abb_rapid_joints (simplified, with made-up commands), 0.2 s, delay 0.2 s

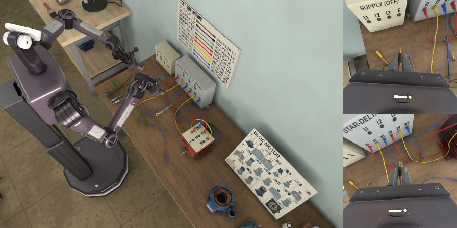R joints 14 10 -16 108 -3 -91 38, 576 -178 224, 50 -9 -86, -30 -95 -8, 11. L joints 79 39 -103 96 -42 -30 117, 591 107 154, 53 -16 -83, -31 -95 -1, 11. Torso joints 833. Base. Camera 128 -934 1520, 27 40 -87, 82 -57 0
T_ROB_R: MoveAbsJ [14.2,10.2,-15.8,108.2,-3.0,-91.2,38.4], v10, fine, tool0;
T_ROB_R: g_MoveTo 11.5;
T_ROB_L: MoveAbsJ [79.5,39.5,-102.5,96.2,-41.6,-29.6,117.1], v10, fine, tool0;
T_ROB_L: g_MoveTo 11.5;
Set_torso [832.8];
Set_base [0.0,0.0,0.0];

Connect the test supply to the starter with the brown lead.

T_ROB_R: MoveAbsJ [22.5,5.7,-16.0,95.4,-7.7,-83.4,31.6], v300, fine, tool0;
T_ROB_R: g_MoveTo 0.5;
T_ROB_L: MoveAbsJ [77.3,37.9,-100.3,85.9,-40.7,-29.8,119.6], v300, fine, tool0;
T_ROB_L: g_MoveTo 0.5;
